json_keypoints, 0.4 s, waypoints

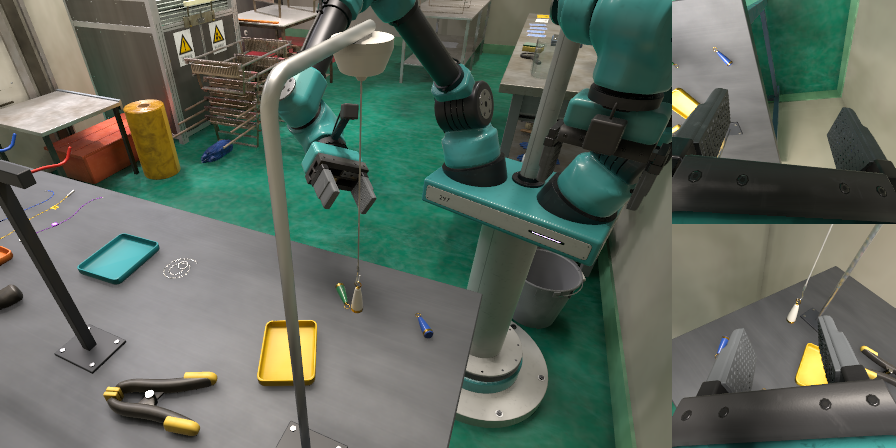R 690 -84 228, 50 83 -25, 83 -38 40, 60. L 570 212 314, 0 0 -100, 0 100 0, 94. Camera 1122 269 579, -61 -54 -58, -65 76 -1
{"right": {"points": [629.8, -183.0, 257.6, 657.0, -68.4, 211.5, 723.5, -99.1, 243.9]}, "left": {"points": [570.4, 211.9, 434.1, 570.4, 268.8, 314.1, 570.4, 154.8, 314.1]}}

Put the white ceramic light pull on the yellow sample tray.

{"right": {"points": [622.5, -127.7, 199.2, 684.9, -18.4, 186.8, 738.3, -76.8, 198.5]}, "left": {"points": [570.6, 211.9, 434.0, 570.6, 268.8, 314.0, 570.6, 154.8, 314.0]}}
